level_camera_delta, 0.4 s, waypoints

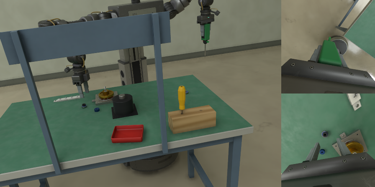R -362 494 1189, 0 100 -1, 21 1 98, 56. L 404 321 1612, 0 100 0, -87 0 -50, 42. Base. Camera 575, -4 41 91, 99 10 0

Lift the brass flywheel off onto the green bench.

R569465549501500500500 L500499500500500500488
